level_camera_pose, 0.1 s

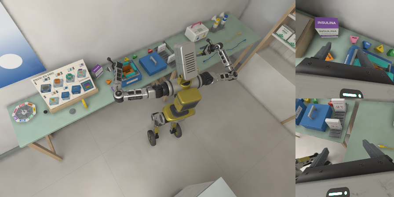R 614 1274 1257, -58 74 34, 51 0 86, 107. L -243 1344 1065, -44 75 50, 75 -1 67, 82. Base. Camera 1509, 7 87 48, 100 -8 0
R653818564442574534551500586107 L439836516456575550575499567082 B500500500

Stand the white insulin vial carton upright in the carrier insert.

L427837517449574544565500576110
